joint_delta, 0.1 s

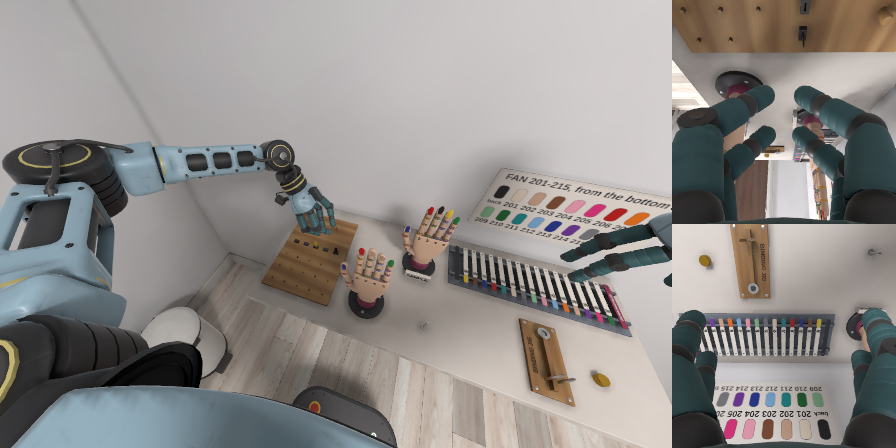R joints 113 72 -93 109 103 -106 -51, 419 -329 316, 0 0 -100, 0 100 0, 112, tips 19 -66 131, 19 66 131, -19 66 131, -19 -66 131. L joints 98 57 -111 96 -60 60 26, 492 186 155, -2 -49 -87, 100 -3 0, 14, tips 18 15 131, 19 -15 131, -19 -15 131, -19 15 131. Torso joints 718. Base. Camera 128 26 616, 63 22 -75, 33 -94 0

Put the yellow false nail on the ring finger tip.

R501500500499500499500500 L430489499404523478397499t500499500i500500500m500499500r500500500 B500500500
